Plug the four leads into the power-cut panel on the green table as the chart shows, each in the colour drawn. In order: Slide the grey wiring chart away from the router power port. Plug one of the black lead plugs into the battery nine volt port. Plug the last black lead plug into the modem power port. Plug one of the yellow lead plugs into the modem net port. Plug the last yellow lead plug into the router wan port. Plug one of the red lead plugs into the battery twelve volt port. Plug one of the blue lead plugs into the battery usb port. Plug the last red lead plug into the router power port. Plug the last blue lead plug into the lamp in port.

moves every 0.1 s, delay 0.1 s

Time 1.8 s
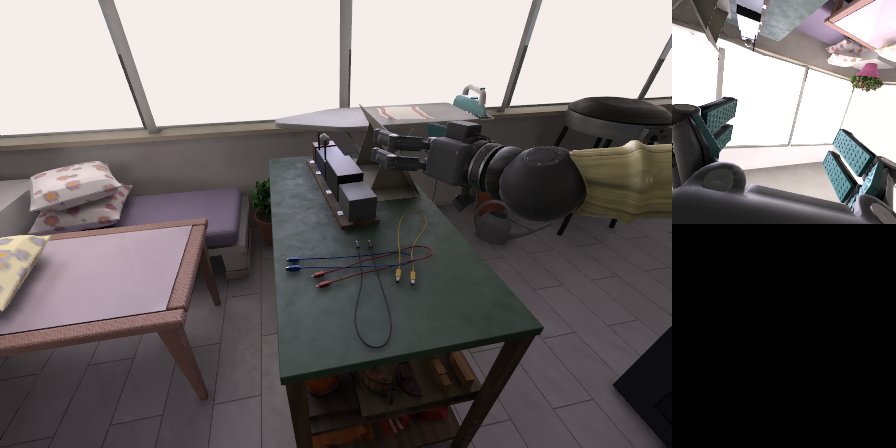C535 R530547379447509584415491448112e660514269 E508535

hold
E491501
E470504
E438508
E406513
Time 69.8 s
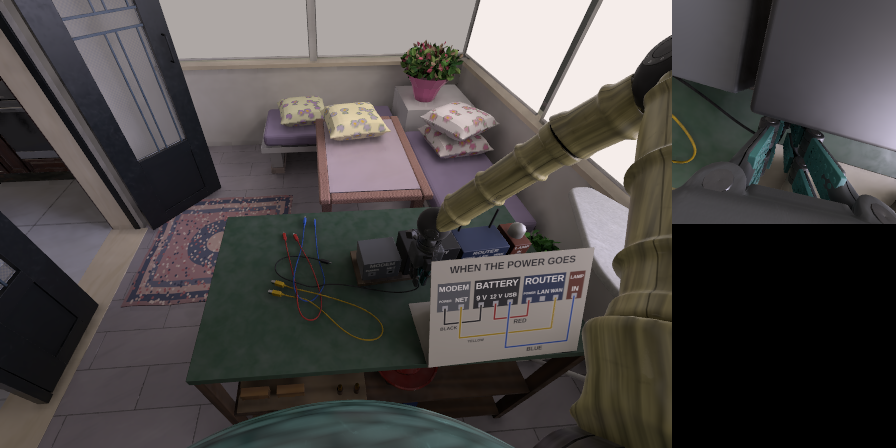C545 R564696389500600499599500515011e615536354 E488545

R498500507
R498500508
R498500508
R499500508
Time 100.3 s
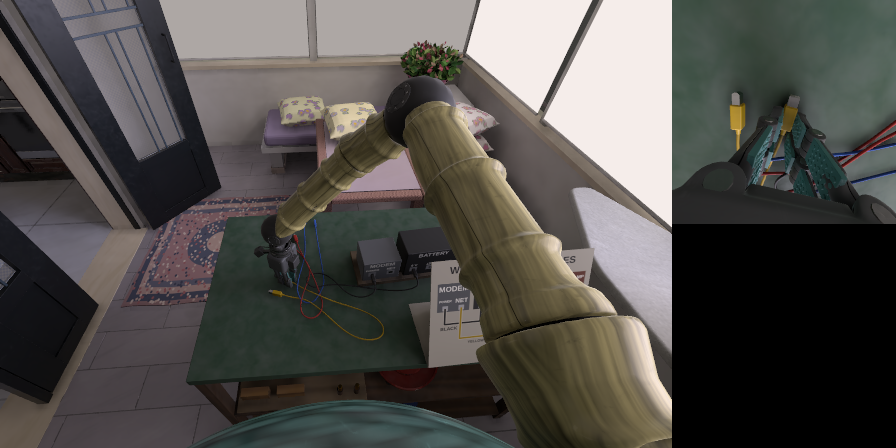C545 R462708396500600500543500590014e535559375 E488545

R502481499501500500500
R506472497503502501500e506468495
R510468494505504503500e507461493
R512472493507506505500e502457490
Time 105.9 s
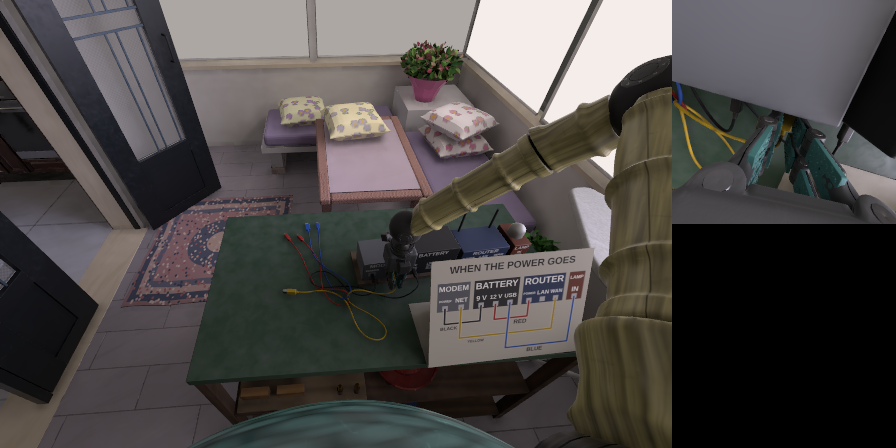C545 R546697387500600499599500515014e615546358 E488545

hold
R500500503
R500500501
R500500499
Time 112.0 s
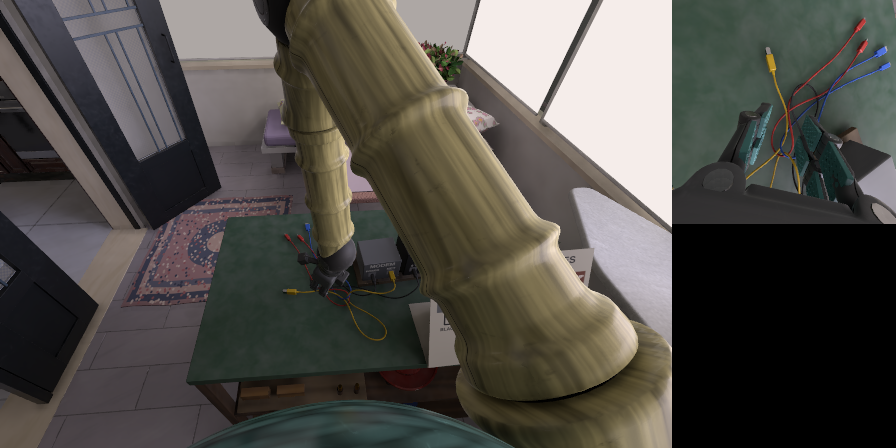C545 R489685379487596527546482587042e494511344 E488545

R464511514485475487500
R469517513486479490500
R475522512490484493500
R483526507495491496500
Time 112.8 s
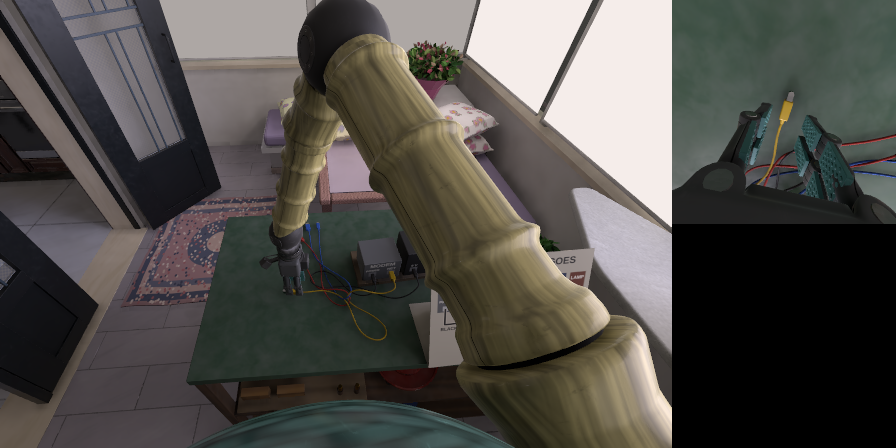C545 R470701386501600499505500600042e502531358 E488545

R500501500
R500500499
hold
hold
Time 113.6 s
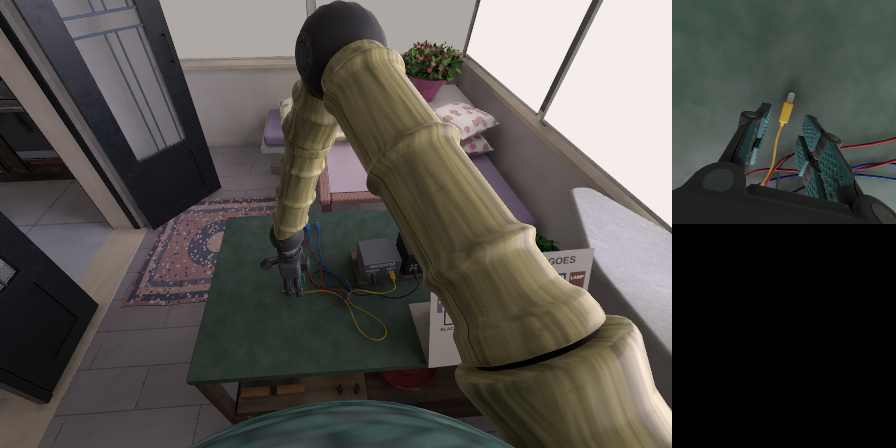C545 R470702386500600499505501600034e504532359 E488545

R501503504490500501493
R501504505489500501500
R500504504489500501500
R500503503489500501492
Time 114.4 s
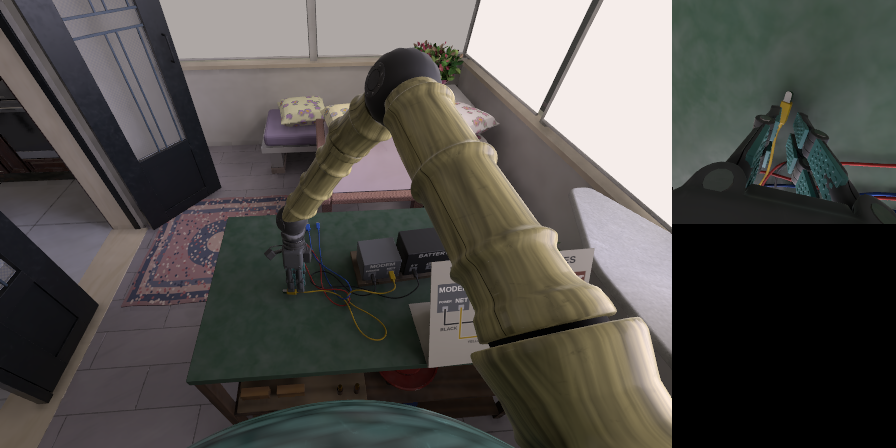C545 R471705388499595468505532595019e528551372 E488545

R500503500498500501500
R499503499
R499503500
R500500500
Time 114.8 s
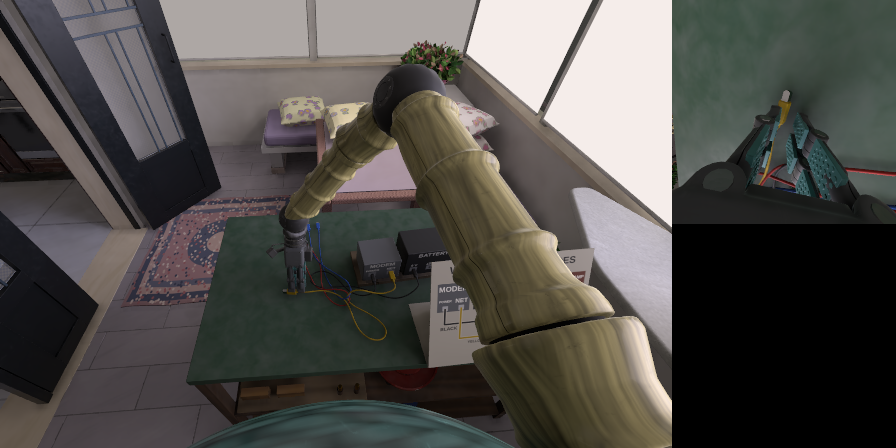C545 R471706389498593464505536593019e530554373 E488545

hold
hold
hold
hold
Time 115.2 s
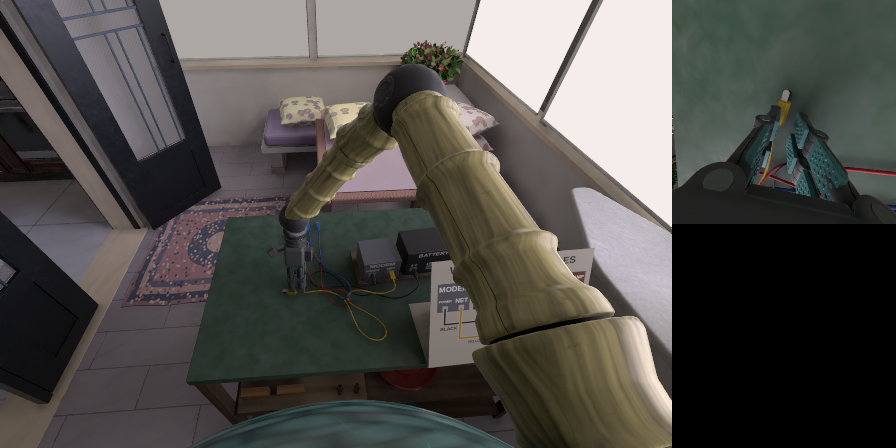C545 R471706389498593464505536593019e530553373 E488545

hold
R499500497
R499501494
R499502493501500500500
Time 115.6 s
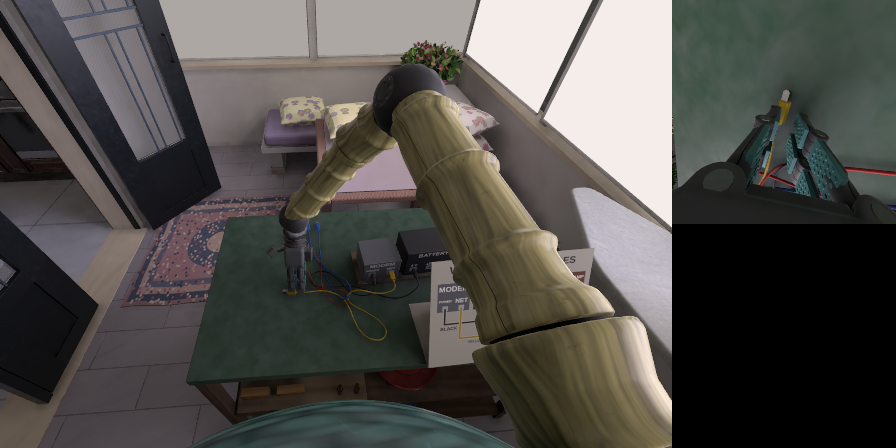C545 R471706388498593464505536593019e530553373 E488545

R499503492503500499500
R499505493507500499500
R499506494510500500494
R499505496512500499500
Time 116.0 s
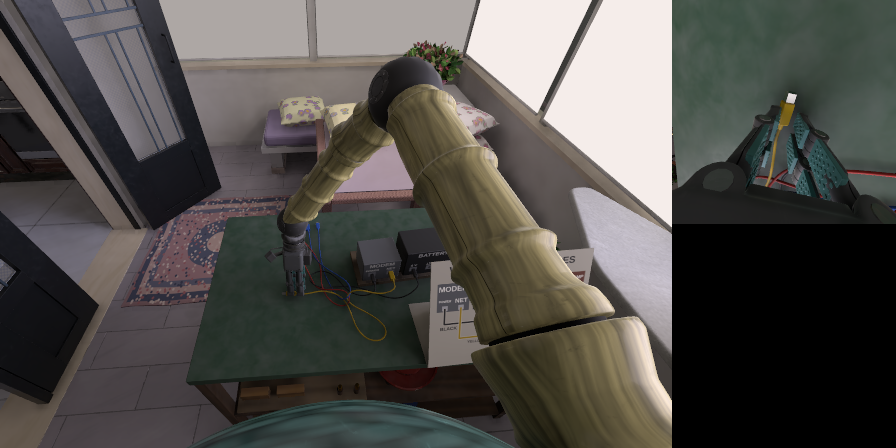C545 R470706385498596470505530595020e525548371 E488545

R499503499513500499500
R499501499509500499500
R500501499506500499500
R500503498508500499500
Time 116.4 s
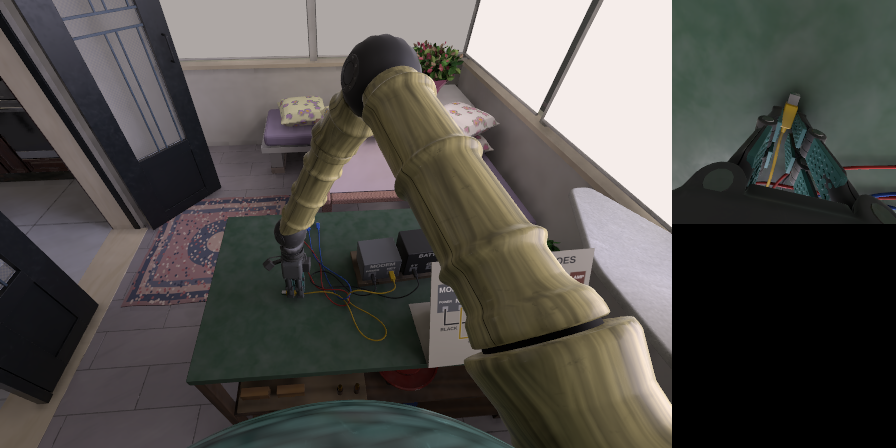C545 R470707384499599486505515599015e514541366 E488545

R500505497510500499500
R500507496509500499500
R500508496506500500500
hold
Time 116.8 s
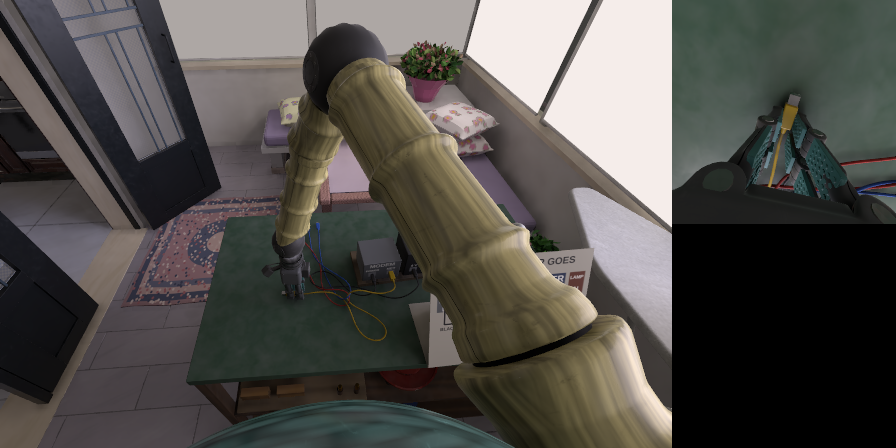C545 R471708384500600499505501600015e500537359 E488545

hold
hold
R500506498500500500493
R500506498500500500493
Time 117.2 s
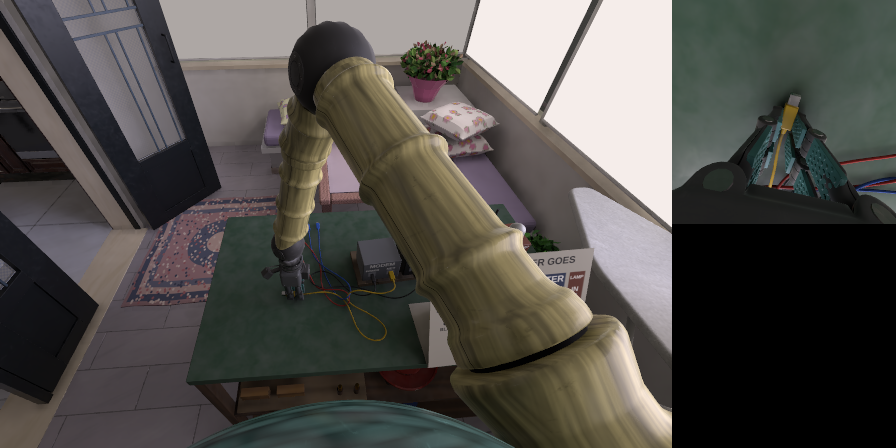C545 R470708384500600500505500600015e499537359 E488545

R500506498500500500493
hold
R500501499
R501492499
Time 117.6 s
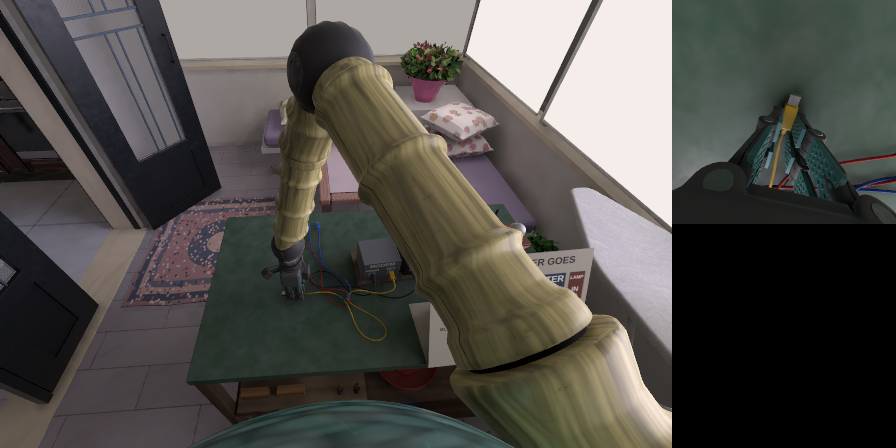C545 R470708383500600501505499600014e499536359 E488545

R504479498500502500500
R509468496500505500500
R516464494499512499500
R524463493499522499500
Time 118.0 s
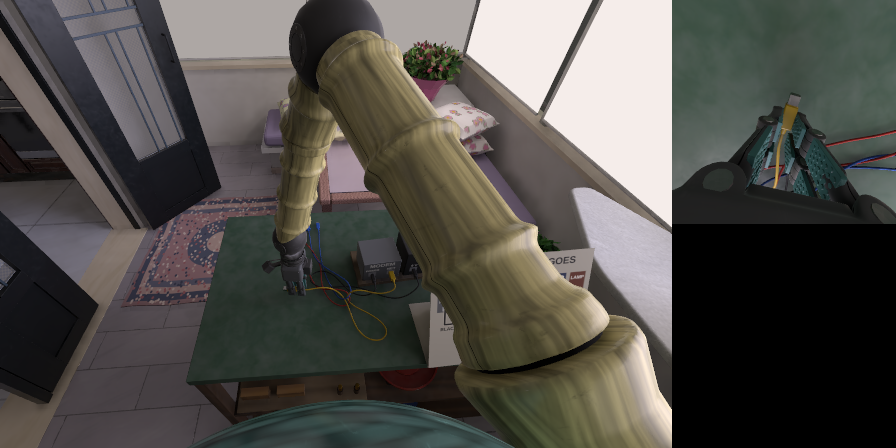C545 R474696382500600501515499599014e502525355 E488545

R532468491499528500500
R539476487499530500500
R544484486499530499500
R546492485499531499500
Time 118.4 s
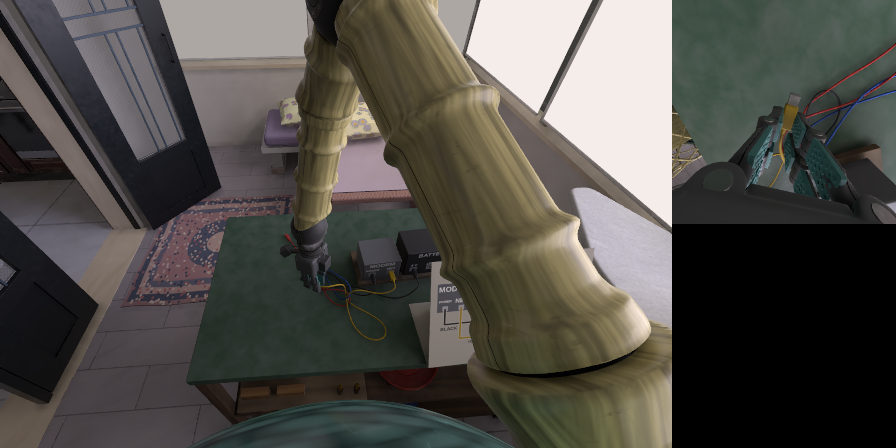C545 R491685376500600500556500583014e508511351 E488545

R548496487499531499500
R548496490497530499500
R548493496494529498500
R547490504492529496500
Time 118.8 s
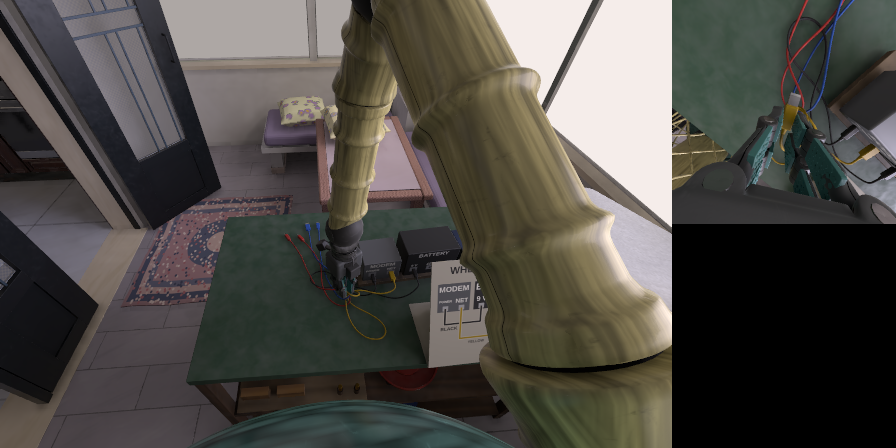C545 R509683372501600497585501553014e517508352 E488545

R547488512491527495500
R548488519492522495500
R549490521494515496500
R547494518496506497500
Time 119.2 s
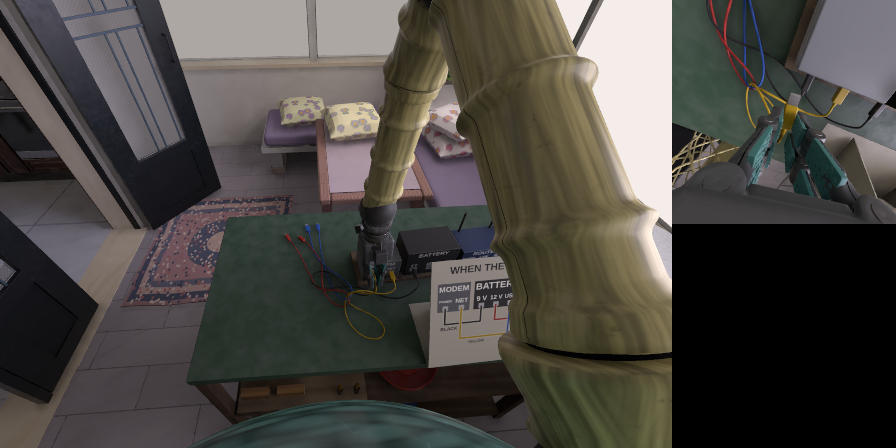C545 R533678379503598483599500516014e537505355 E488545

R545498513498501499500
R543499509499500499500
R542499506499500499500
R541499506
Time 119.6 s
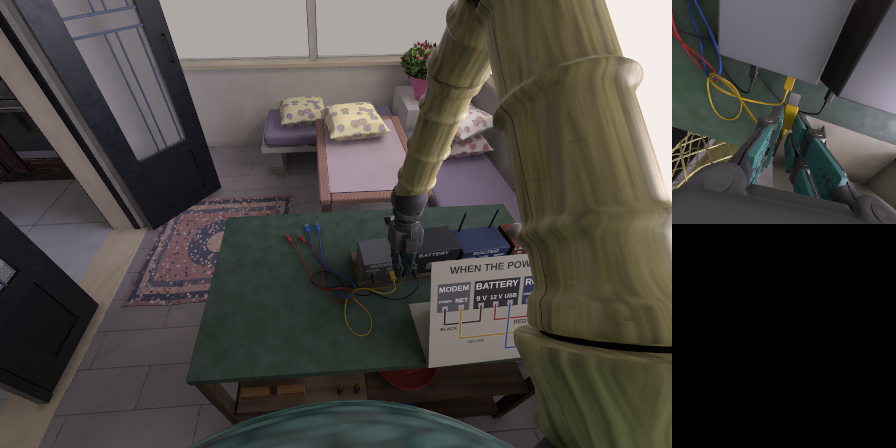C545 R550677383503598480599500515014e548506357 E488545

R542499507500500500500
R542499506
R532500504
R514500502
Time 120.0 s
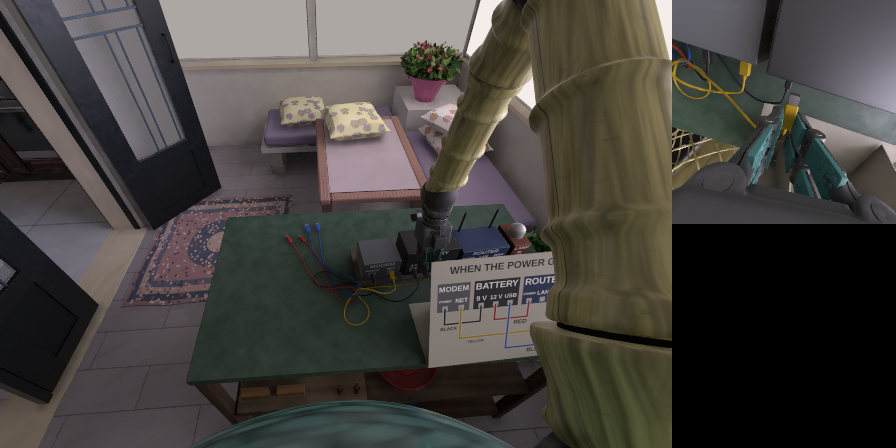C545 R569677385502598480599501515014e564507357 E488545

R502499501
R498499500
hold
hold
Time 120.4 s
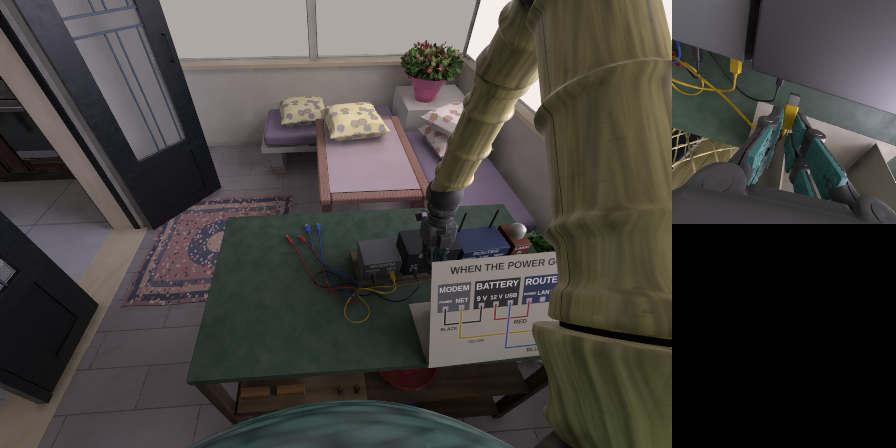C545 R570677386503598480599500515014e564507357 E488545

hold
R500500500
hold
hold
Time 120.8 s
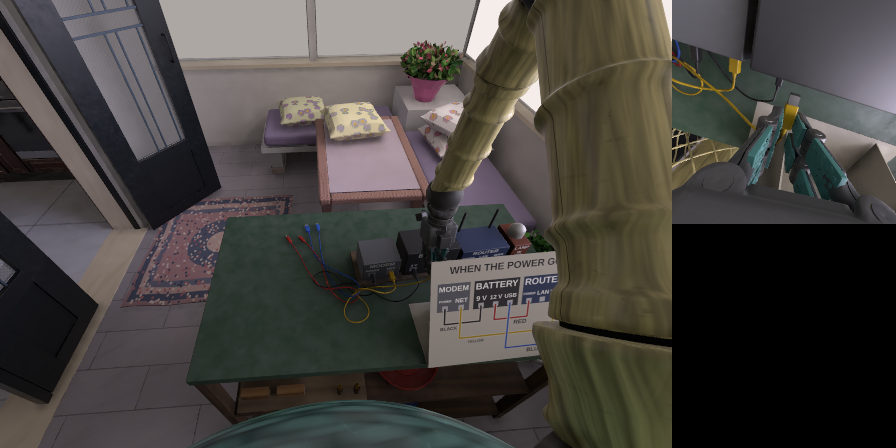C545 R570677386503598480599500515014e564507357 E488545

R518500502
R536501505501500501500
R543501506
R544501506501499500500
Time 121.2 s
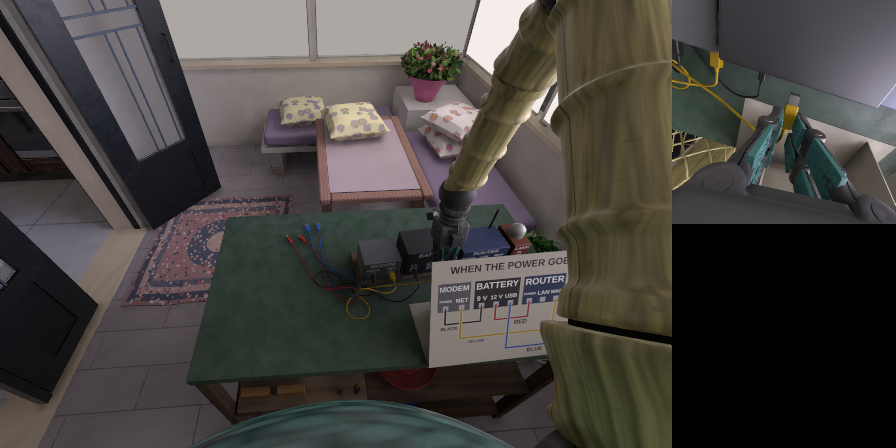C545 R583678387502598481599501515014e575508356 E488545

R542500506501499499500
R541499506
R541499506
R543500506
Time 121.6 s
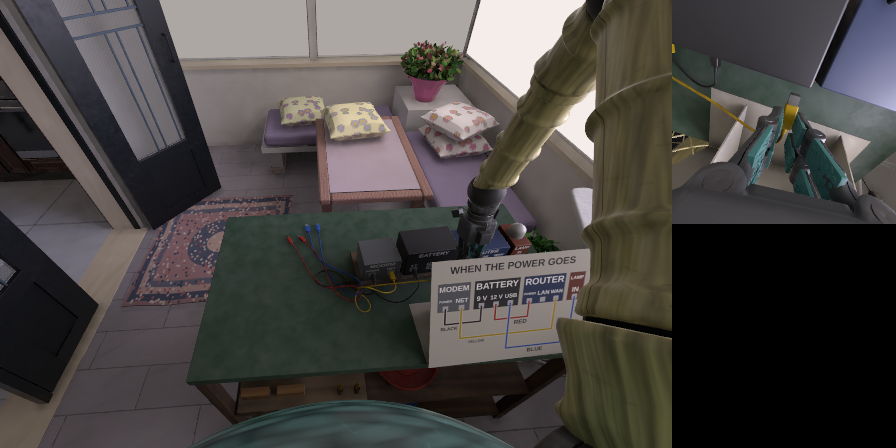C545 R602678390502598481599501516014e588511354 E488545

R542501506500500499500
R541501507499500498500
R541501507
R540503507
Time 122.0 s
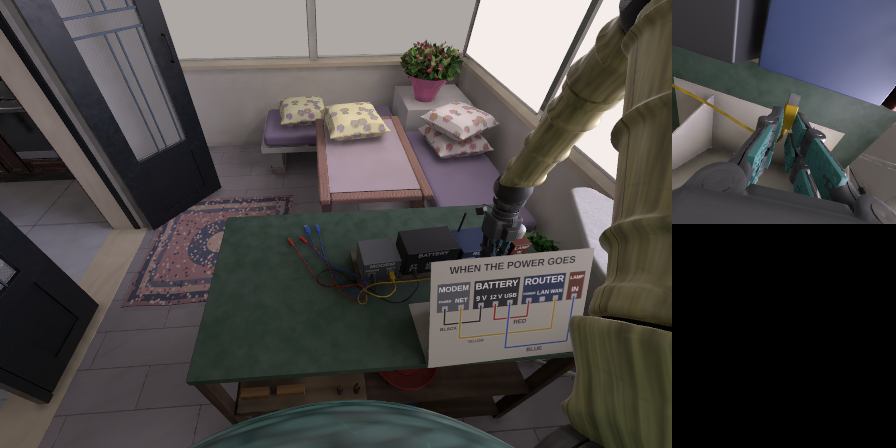C545 R620678393503598480599500515014e598515352 E488545

R535513506503500500500
R529524504506500500500
R520529501509500501500
R512528500510500502500
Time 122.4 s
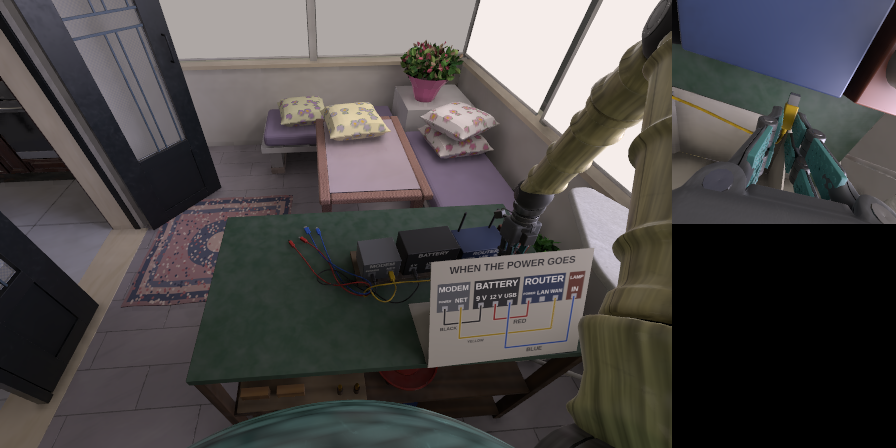C545 R633688394502599487599500515014e610523351 E488545

R506523500509500501500
R503519500508500501500
R500512500506499501500
R500507500504499501500
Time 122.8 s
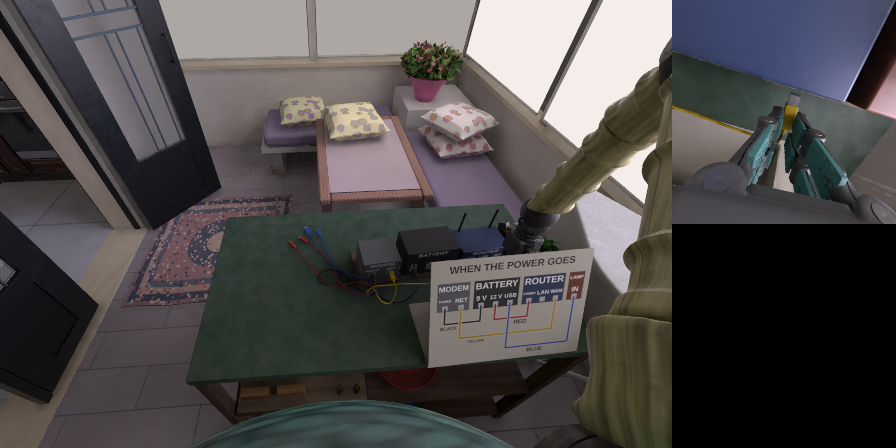C545 R635697395500600498599500515014e618529349 E488545

R499503500502500500500
hold
hold
hold
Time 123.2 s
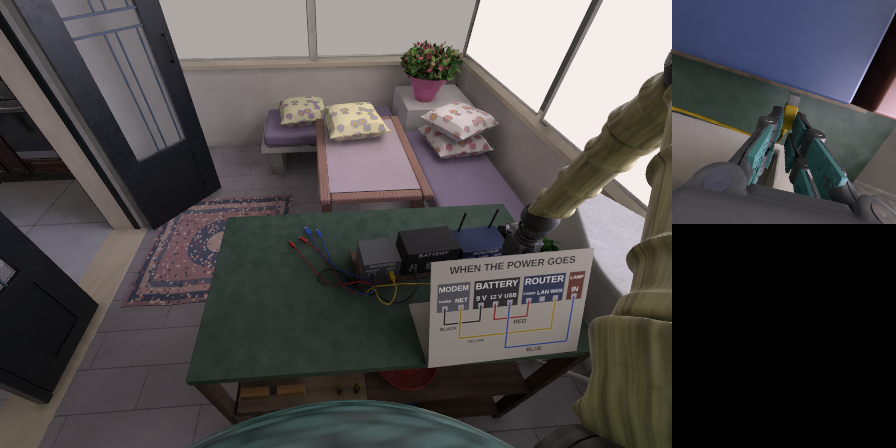C545 R635697395500600500599500515014e618529349 E488545

R500499499
hold
hold
hold
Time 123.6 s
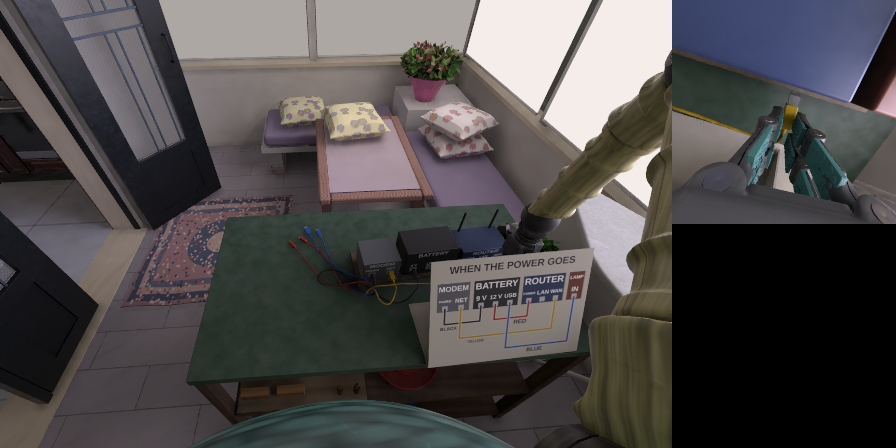C545 R635697395500600500599500515014e618529349 E488545

hold
hold
R499499500
hold
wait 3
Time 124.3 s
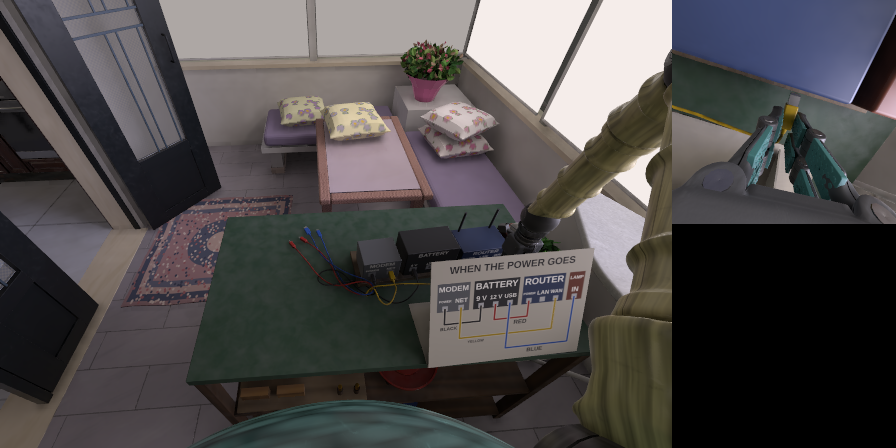C545 R635697395500600500599500515014e618529350 E488545

R500500502
R500500504500501500500
R499500504
R499499503
R499499503
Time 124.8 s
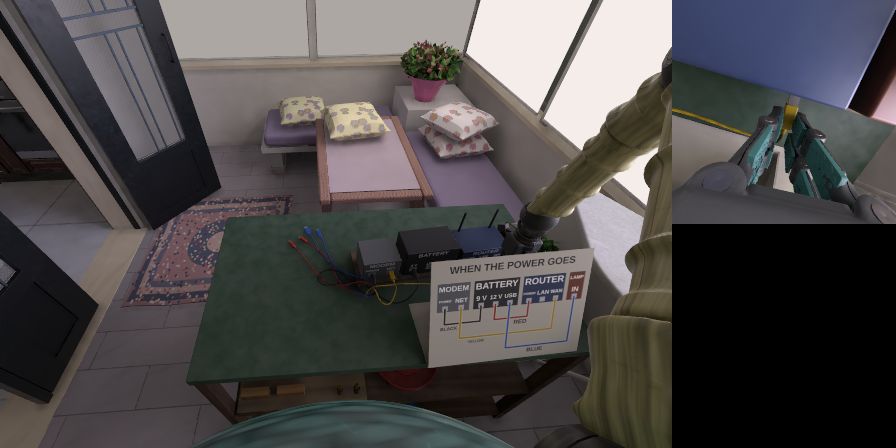C545 R635698396500600500599500514014e618530350 E488545

R499499504
R499499505
R498499506
R498500507
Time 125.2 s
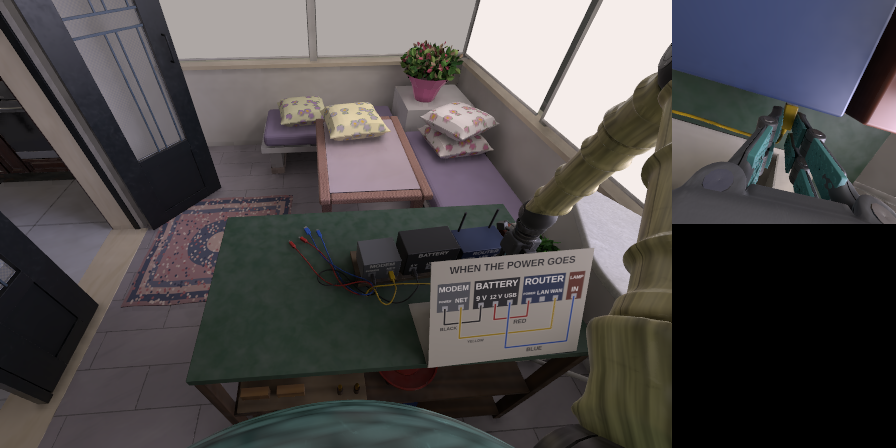C545 R635697398500600500599500514014e617530351 E488545

R498500508
R498500507
R498500508
R498500509
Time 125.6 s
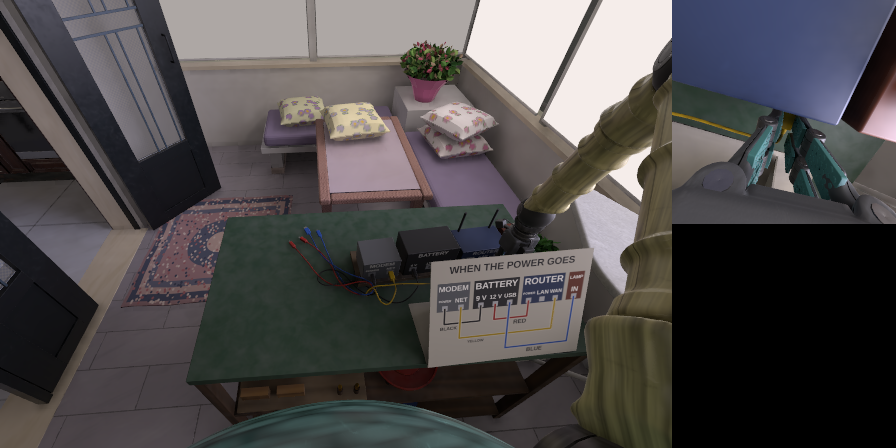C545 R635697400500600499599500514014e617531352 E488545

hold
R499500503
R499500500
R499500499
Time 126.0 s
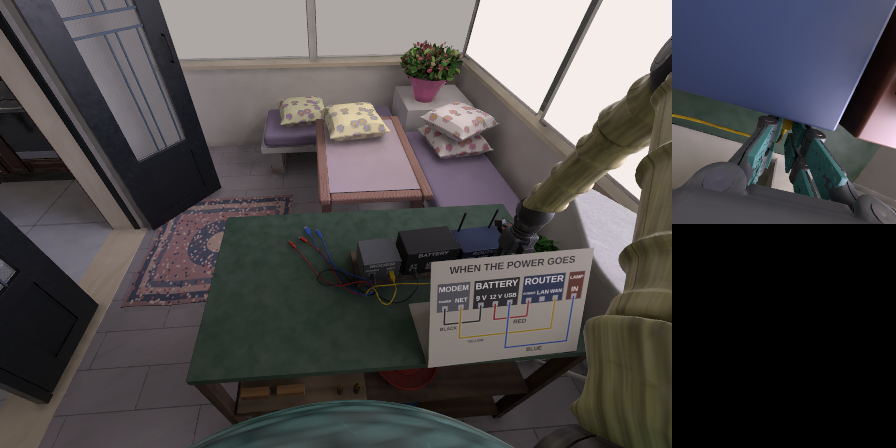C545 R635697401500600500599500514014e617531352 E488545

hold
hold
R499500500500499500514
hold
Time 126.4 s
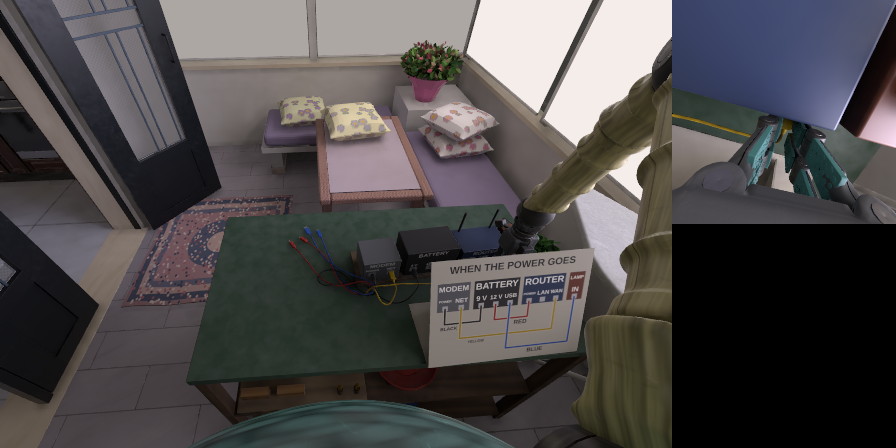C545 R635697400500600500599500514015e617531351 E488545

R499499500500500500500
hold
R499498499
R499498498
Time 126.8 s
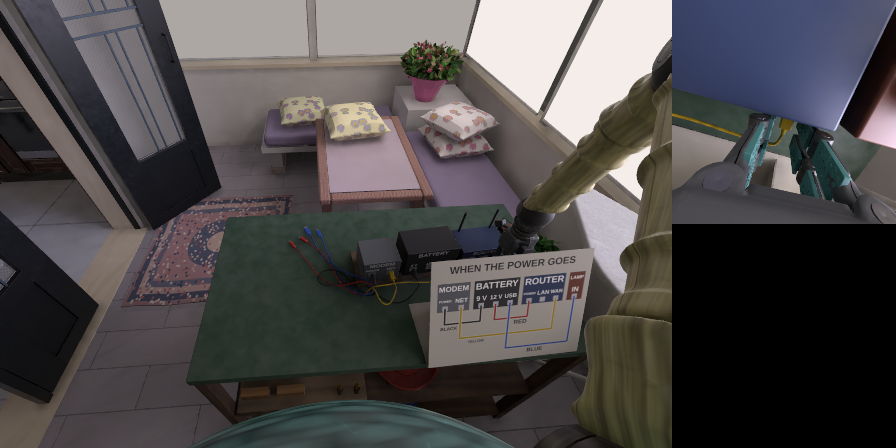C545 R635697400500600500599500514028e617531351 E488545

R499493498499500500500
R499486497496500499500
R497478496494500499500
R494472496492500499500
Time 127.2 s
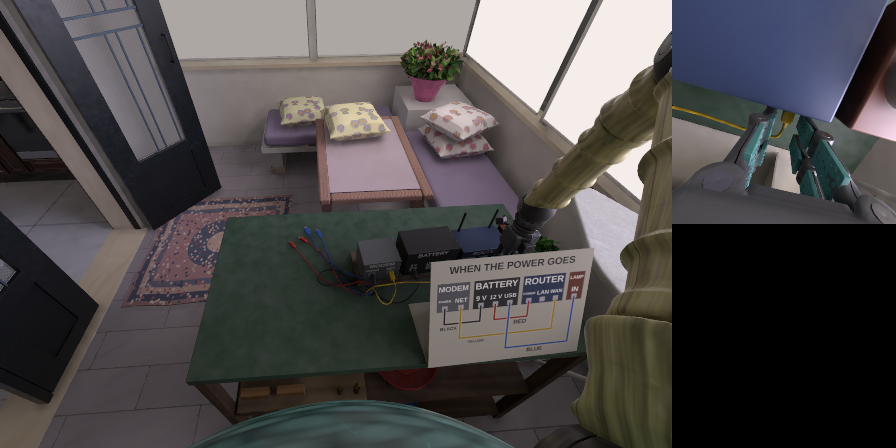C545 R634692399501600495599500515028e614526351 E488545

R489465497492500499500
R485460498491500498500e477473498
R472465497492500498500
R454479494
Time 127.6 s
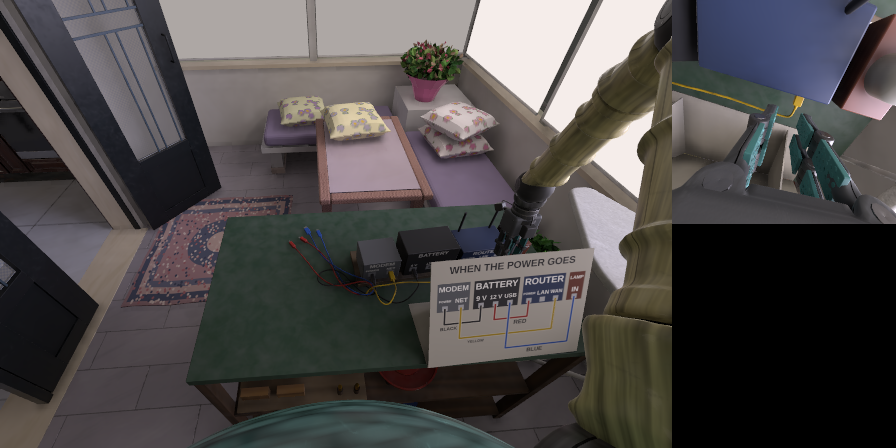C545 R629678398503599485599500515028e607518350 E488545

R442491491
R439497491
R440499491
R440500490500500501500
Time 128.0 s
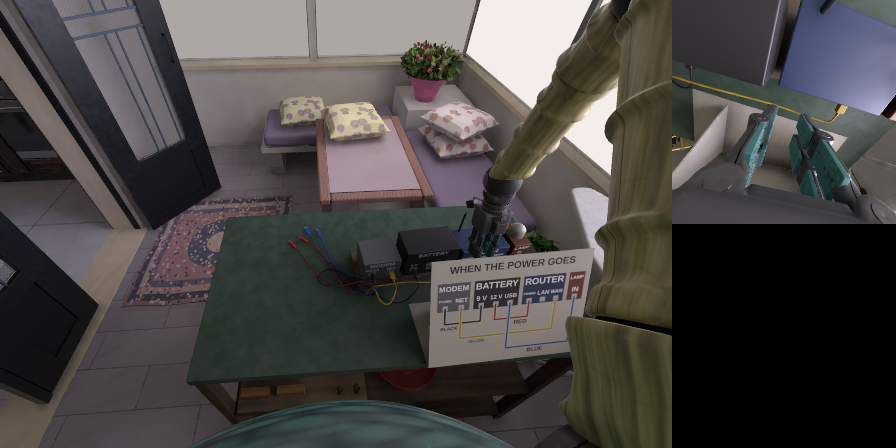C545 R601674395503598483599499515028e586509353 E488545

R442500490
R445500490
R446500491
R447500492501500501500
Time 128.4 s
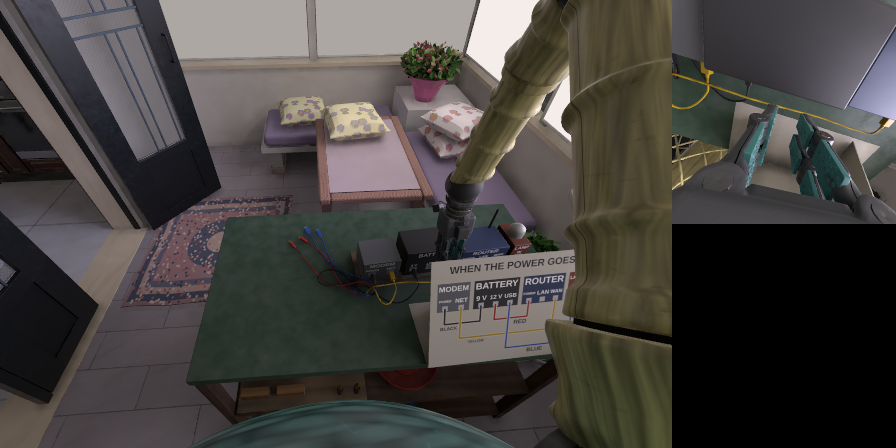C545 R580674391503598483599499515028e573506355 E488545

R448500492
R450500491
R450500492
R450500492
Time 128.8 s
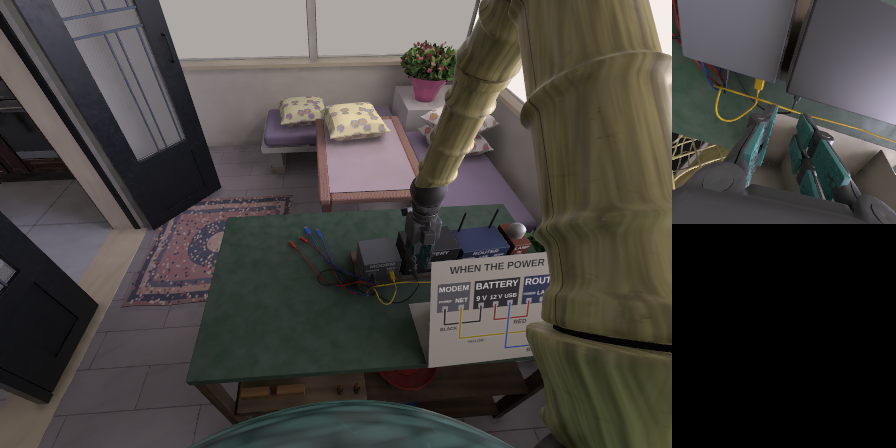C545 R554674387503599484599499515028e553504356 E488545

R449499494501500501500
R448498500
R451495515503498501500
R458492534505494502500
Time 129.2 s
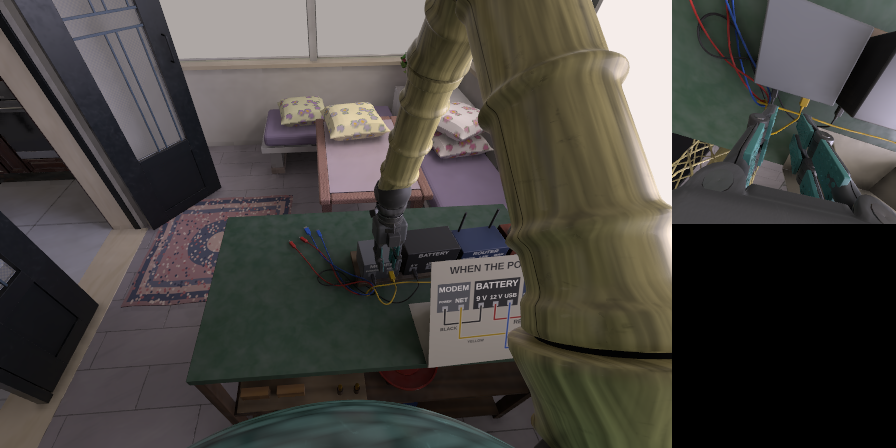C545 R532673389503599487599499516028e537504354 E488545

R463489546509491503500
R465489548514488504500
R462490546515485504500
R458492543513484503500
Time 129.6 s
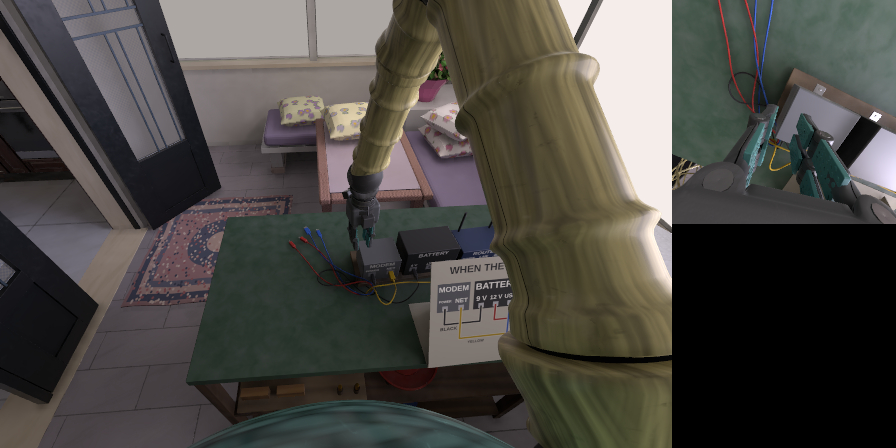C545 R518669406500600501595500530028e532504353 E488545

R454495540509484501508
R450498536505485500500
R449505532501485500511
R450514529498485499500
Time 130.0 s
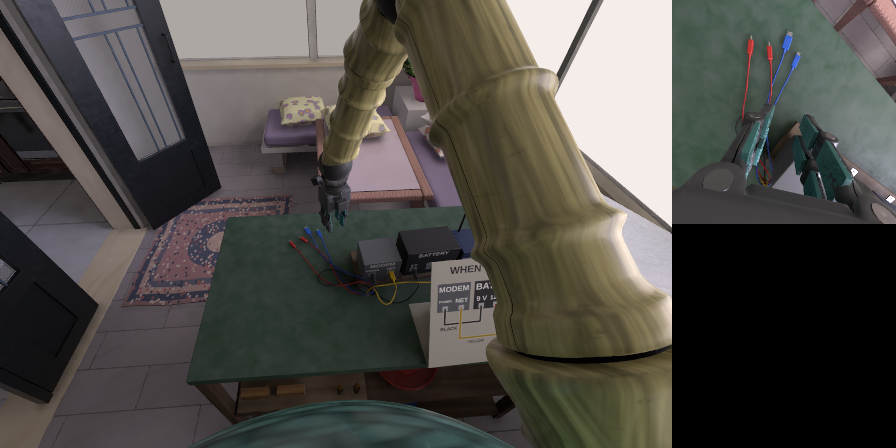C545 R494668425497599511584497554043e522512356 E488545

R455527526496484498500
R462539521495484497500
R472545516495487497500
R479546511496491498500
